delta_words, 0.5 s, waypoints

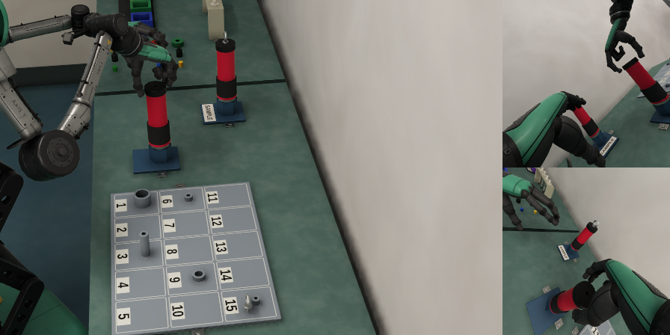R -233 979 1730, 4 100 -1, 75 -2 66, 61, tips 15 8 125, 24 84 125, 6 85 126, -10 40 65, -22 40 58. L -278 1028 1958, 64 70 -32, -63 71 31, 96, tips 15 12 123, 21 -106 124, 4 -106 125, -12 -107 122, -28 -104 102. Base. Camera 1184, 0 58 82, 100 0 0

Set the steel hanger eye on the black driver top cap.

R up 24 tipaway 0t500500500i500500500m500500500r500500501l501499501 L right 0 tipaway 0 B500500500
